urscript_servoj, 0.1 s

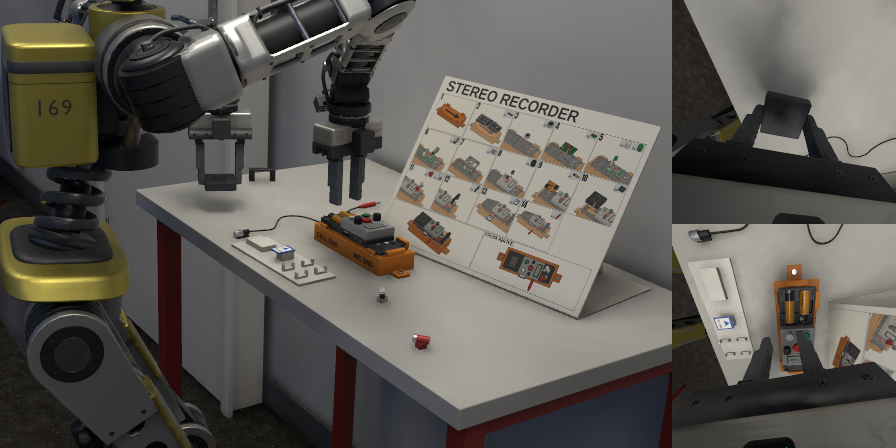R joints 112 -4 -122 89 -64 59 145, 391 60 99, 1 0 -100, 91 41 1, 34. L joints 103 96 -122 139 -103 76 -56, 247 323 58, -1 -7 -100, 99 -17 0, 55. Torso joints 391. Base. Camera -181 -1461 615, 33 89 -33, 94 -33 4
servoj([1.9602, -0.0729, -2.1342, 1.5601, -1.1137, 1.0320, 2.5363]) # right
rq_move(177) # right
servoj([1.7919, 1.6836, -2.1375, 2.4240, -1.7971, 1.3264, -0.9731]) # left
rq_move(128) # left
set_torso([0.391])
set_base([0.000, 0.000, 0.0000])

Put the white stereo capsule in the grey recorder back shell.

servoj([1.9854, 0.0776, -2.1556, 1.7114, -1.1678, 1.0126, 2.3818]) # right
servoj([1.8135, 1.4763, -2.0889, 2.4185, -1.7230, 1.3210, -0.7226]) # left
rq_move(147) # left
